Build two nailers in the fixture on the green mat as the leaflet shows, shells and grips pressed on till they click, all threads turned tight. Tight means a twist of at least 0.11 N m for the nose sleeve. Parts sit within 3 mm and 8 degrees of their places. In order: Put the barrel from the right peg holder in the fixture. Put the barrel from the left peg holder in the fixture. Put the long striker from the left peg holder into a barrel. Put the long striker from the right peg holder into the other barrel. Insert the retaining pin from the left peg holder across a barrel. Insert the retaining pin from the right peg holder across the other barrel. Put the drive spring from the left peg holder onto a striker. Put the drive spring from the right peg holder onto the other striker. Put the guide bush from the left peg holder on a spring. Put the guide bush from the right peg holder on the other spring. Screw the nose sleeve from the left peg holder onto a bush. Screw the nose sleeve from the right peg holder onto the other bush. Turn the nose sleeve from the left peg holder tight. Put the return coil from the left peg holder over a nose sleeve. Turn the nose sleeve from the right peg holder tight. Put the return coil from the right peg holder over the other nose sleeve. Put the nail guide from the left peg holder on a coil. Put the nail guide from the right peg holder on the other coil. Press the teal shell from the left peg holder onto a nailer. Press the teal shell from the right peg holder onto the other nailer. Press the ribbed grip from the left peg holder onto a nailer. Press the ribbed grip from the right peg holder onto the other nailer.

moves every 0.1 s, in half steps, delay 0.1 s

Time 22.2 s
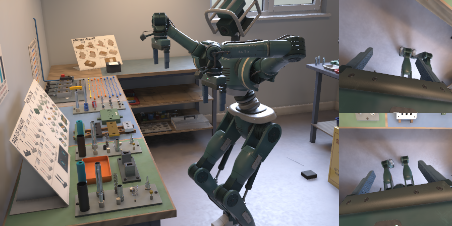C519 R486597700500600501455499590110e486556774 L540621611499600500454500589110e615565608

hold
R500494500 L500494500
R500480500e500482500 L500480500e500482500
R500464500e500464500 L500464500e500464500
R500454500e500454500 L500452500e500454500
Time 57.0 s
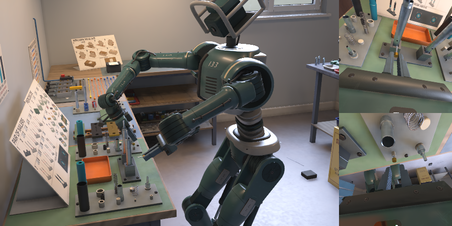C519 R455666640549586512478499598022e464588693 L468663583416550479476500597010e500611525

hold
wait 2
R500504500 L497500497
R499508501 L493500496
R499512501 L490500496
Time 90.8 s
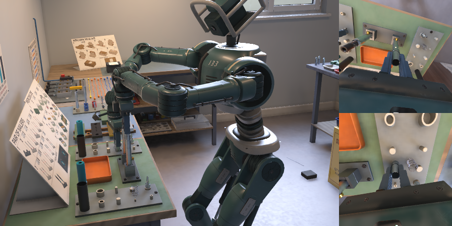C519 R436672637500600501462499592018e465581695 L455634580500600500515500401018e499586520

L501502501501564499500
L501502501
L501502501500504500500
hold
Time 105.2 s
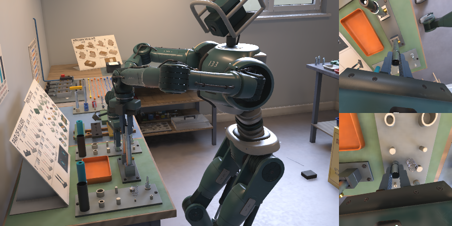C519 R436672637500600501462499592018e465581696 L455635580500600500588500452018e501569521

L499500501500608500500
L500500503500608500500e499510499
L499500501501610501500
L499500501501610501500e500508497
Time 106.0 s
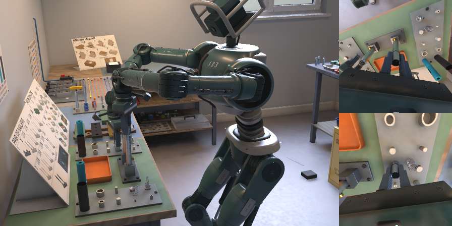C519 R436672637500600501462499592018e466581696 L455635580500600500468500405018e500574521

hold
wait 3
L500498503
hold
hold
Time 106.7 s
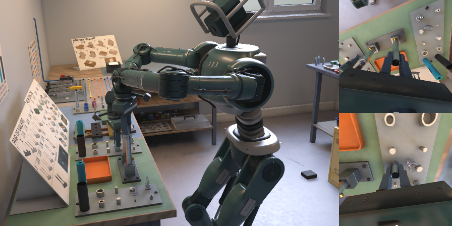C519 R436672637500600501462499592018e466581696 L455635580499600500468500405018e500574521

L499500501
hold
L499500501501476499510
L500500500501432499508e500490503
L501500499501402501500
L501500499500394500500
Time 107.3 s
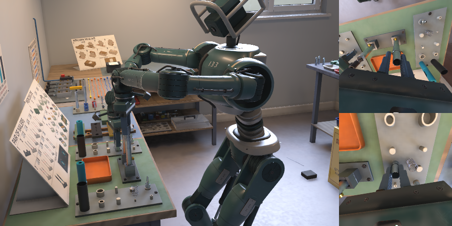C519 R436672637500600501462499592018e466581696 L455635580500600500490500400026e500573521

L501500499500392500500e501490501
L501500499500390500500
L501500499500392500500e502484504
L501502499500392500500
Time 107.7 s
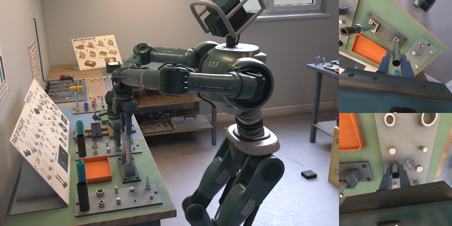C519 R436672637500600501462499592018e465581696 L455635580499600500565501424026e501571521

L501500499500392500500
L501500499500392500500e502486504
L501500499500390500500
L501500501500392500500e500482508
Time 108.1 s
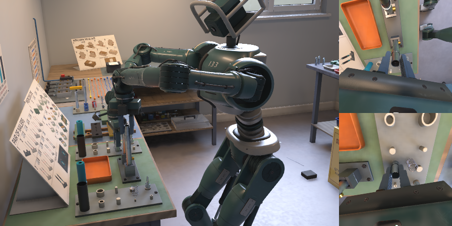C519 R436672637500600501462499592018e465581696 L455635580499600500600501495026e501568522

L500500500501392499500
L500498500500392500500
L501500499500392500500e502482507
L500500500500392500500
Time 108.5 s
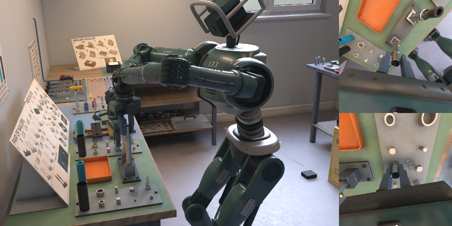C519 R436672637500600501462499592018e465581696 L455635580500600500572500569026e502565523

L501500501500390500500e502480510
L501502501500392500500
L499500501500392500500e503480511
L500500500500392500500
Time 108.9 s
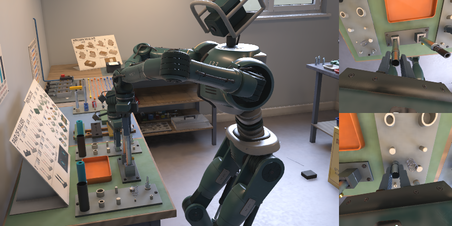C519 R436672637500600501462499592018e465581696 L455635580499600500500500600026e502561525

L500498500500392500500e503478511
L500500500500392500500
L499500501500392500500e503478514
L499500501500392500500
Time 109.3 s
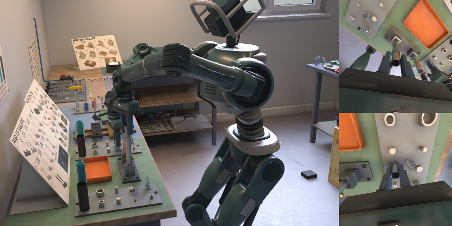C519 R436672637500600501462499592018e465581696 L455635580500600500427500568026e503556527

L499498501500392500500e505474518
L500500500500392500500
L499500501500392500500
L499500501500392500500e507472525
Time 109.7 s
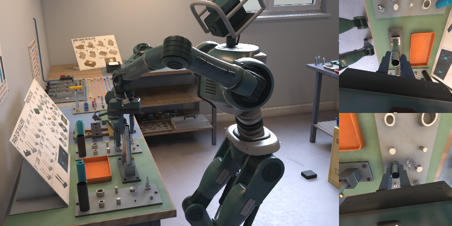C519 R436672637500600501462499592018e465581696 L455635580500600500400500494026e504551531

L499500499499416501500
L499498499499458501500
hold
hold
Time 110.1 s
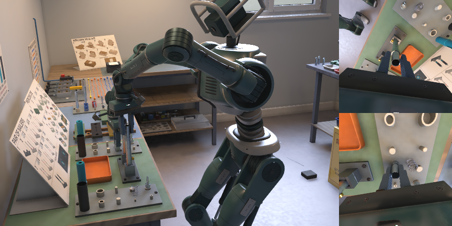C519 R436672637500600501462499592018e466581696 L455635580499600500420499440026e504547535

hold
hold
hold
L500502500e500496503
Le502494504
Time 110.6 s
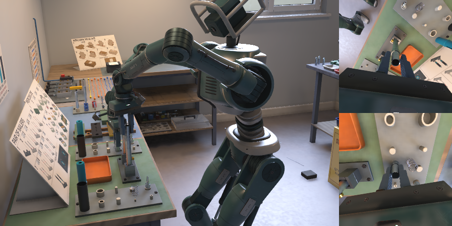C519 R436672637500600501462499592018e466581696 L455635580499600500420500440026e504547535

L501502501
hold
hold
L501500499500546500486
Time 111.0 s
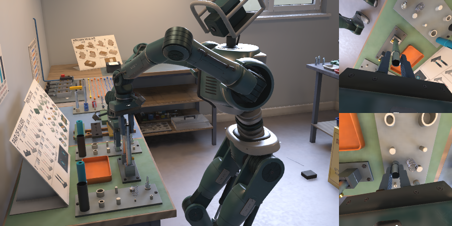C519 R436672637500600501462499592018e465581696 L455635580499600500420500440026e504546536

L501500499500592500500
L501502499501610499500e496526475
L501500499501612499500
L501500501500612500500
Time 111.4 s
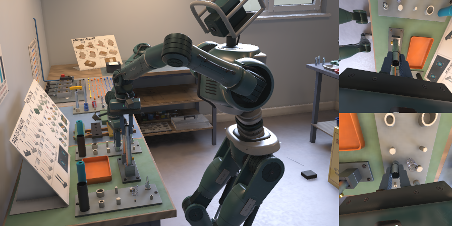C519 R436672637500600501462499592018e465581696 L455635580499600500401499490018e504550532

L501500501500610500500e495524482
L501502499500610500500
L501502499501610499500e497520486
L501500499501610499500
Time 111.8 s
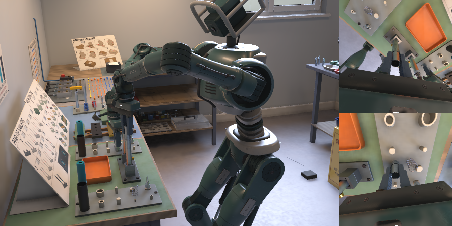C519 R436672637500600501462499592018e465581696 L455635580499600500433499574018e503556527

L500500500499608499500
L500500500500586500500
L500500500501560499500e498510496
L500500500500548500500
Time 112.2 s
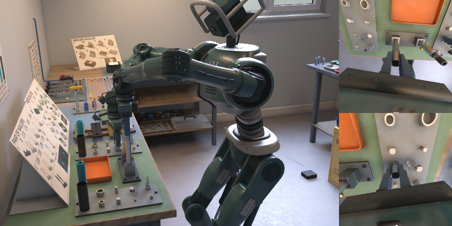C519 R436672637500600501462499592018e465581696 L455635580499600501496499600018e502561525

L500500500500546500500
L500500500500546500500
L500500500500546500500
L500500500500546500500e499504499
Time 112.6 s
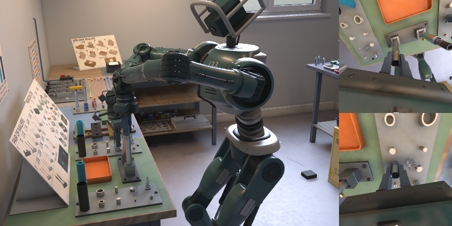C519 R436672637500600501462499592018e465581696 L455635580499600500531500595018e502562524

L500500500500546500500
L500500500500546500500
L500500500500546500500
L500500500500546500500
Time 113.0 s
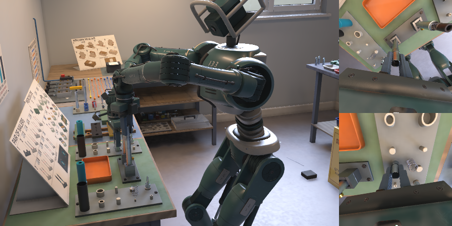C519 R436672637500600501462499592018e465581696 L455635580499600500558500582018e502564523

L500500500500544500500e500502500
L500500500500534500500
L500500500500522500500
L500500500500518500500
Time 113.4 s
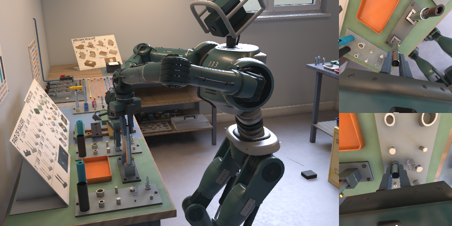C519 R436672637500600501462499592018e465581696 L455635580499600500581500559018e502565523

L500500500500518500500
L500500500500516500500
L500500500500516500500
L500500500500516500500
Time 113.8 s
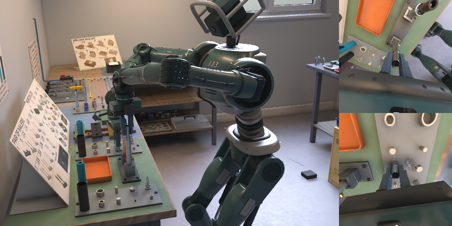C519 R436672637500600501462499592018e465581696 L455635580499600500587500549018e502566522

L500500500500500500500
hold
hold
hold
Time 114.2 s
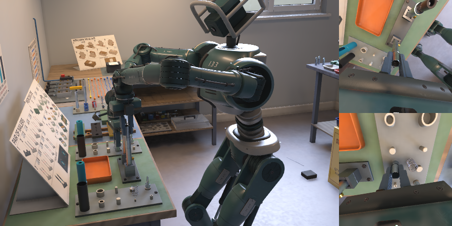C519 R436672637500600501462499592018e465581696 L455635580499600500588500548018e502566522

hold
R500494500 L500500500500500500516
R501468499
R503436494500498500500 L500496500
R508412483500492500500 L501472499
R513402471500486500500 L503448494500498500500
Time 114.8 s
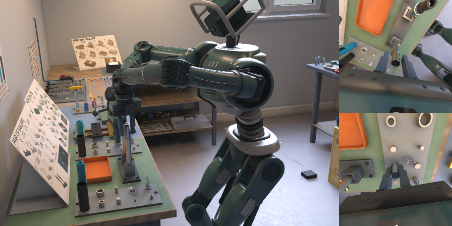C519 R436665637500600501461499592018e466578697 L455635580500600500588500548034e502566522

R517402458500480500500 L506440473500494500500
R522406450501474499500e503452470 L512448449500488500500e535474465
R524410444501472499500e501452463 L515488427500484500500e540490453
R524410441500472500500 L516532420500484500500
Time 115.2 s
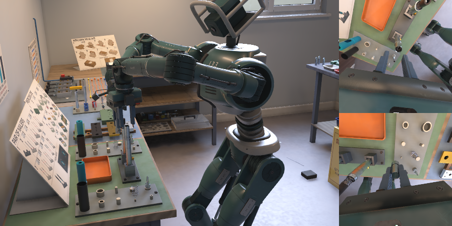C519 R440644629500600501448499586018e467568694 L457624574499600501586500552034e507561518

R523412442500474500500 L518558421500484500500
R523412442500472500500 L518564424499484499500
R524414441500472500500 L517568429499484499500
R524428444500472500500 L514572437500486500500e530528465
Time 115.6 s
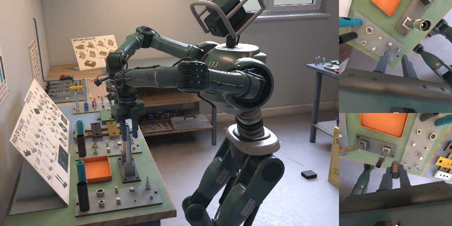C519 R445624616500600501431499573018e468560686 L461634557500600500579500562034e515566506

R517478461500480500500 L512578449500490500500
R509526481 L508578461500492500500
R501532496500498500500e495508493 L506580473500494500500
R500514500e500500497 L503576481
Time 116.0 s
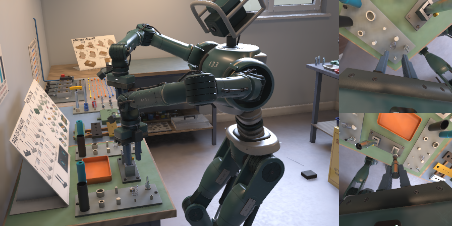C519 R449618607500600502422499562018e468557679 L463650545500600501573500568034e519574500

Re500500500 L502568489499498501500
R500500500 L501558496
L500534500
hold
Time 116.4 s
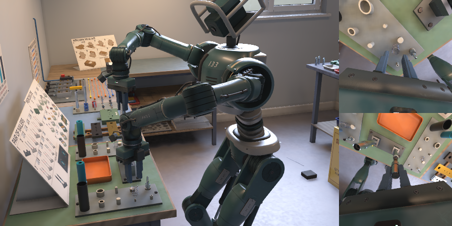C519 R449620607500600502421499562018e468558679 L464666542499600500572501570034e518580500

hold
hold
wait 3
L499498499
hold
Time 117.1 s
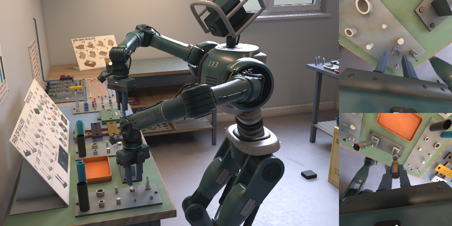C519 R449620607500600502421499562018e468558679 L464667542499600500572501570034e518581500

hold
hold
R500506500 L501518501
R500514500 L501536501
R500524500 L501542501
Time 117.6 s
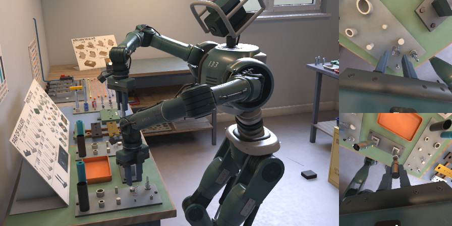C519 R449620607499600501421499562018e468558679 L464667542499600500572501570034e517582500

R500528500 L501538501e492512506
R500526500 L501524501
R500522500
R500518500
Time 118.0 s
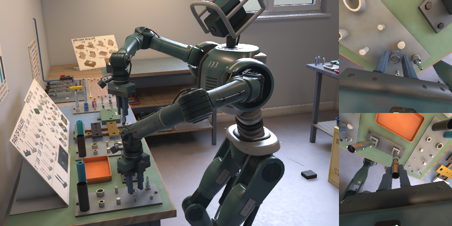C519 R449626607500600502421499562018e467561679 L464676542499600500572501570034e515585502

R500516500
hold
hold
hold
hold
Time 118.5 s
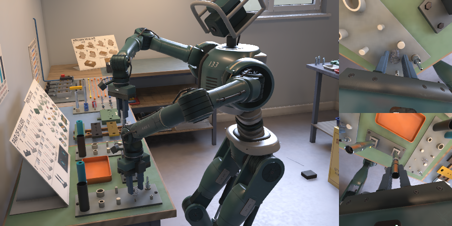C519 R449628607499600501421499562018e467561679 L464676542499600500572501570034e515585502

R500506503 L497500500501500499466
R500500503e501494499
R500498500e503492500 L500500500500500500500
R501496499
R501500501
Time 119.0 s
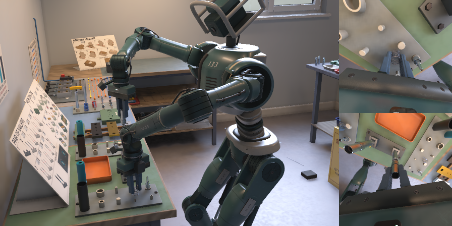C519 R449627607500600502421499562018e467561678 L464676542500600500572500570021e515585502

R500506500
R500510500
R500510500
hold
